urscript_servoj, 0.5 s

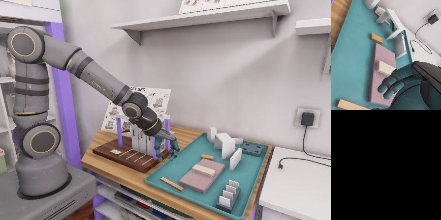R joints 9 0 -45 130 29 19 -45, 319 -286 106, -7 -1 -100, 83 -55 -5, 25, tips 12 21 105, 20 58 105, 5 58 106. Torso joints 491. Base. Camera -198 -626 438, 81 53 -26, 54 -84 -2
servoj([0.1489, 0.0077, -0.7813, 2.2625, 0.5039, 0.3354, -0.7889])
rq_move(176)
set_thumb([0.012, 0.021, 0.105])
set_index([0.020, 0.058, 0.105])
set_middle([0.005, 0.058, 0.106])
set_torso([0.491])
set_base([0.000, 0.000, 0.0000])

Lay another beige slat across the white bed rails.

servoj([0.2845, 0.1644, -0.7690, 2.2124, 1.0859, 0.5278, -1.5487])
